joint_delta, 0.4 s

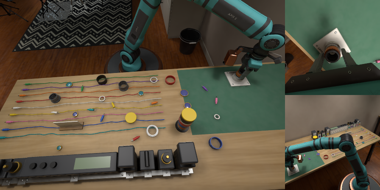R joints -61 20 89 0 71 168, 446 685 818, 0 0 -100, 95 -30 0, 56. Base. Camera 961 160 1432, -52 -5 -85, -2 100 -5

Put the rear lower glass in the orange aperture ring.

R501490469500540499500 B500500500
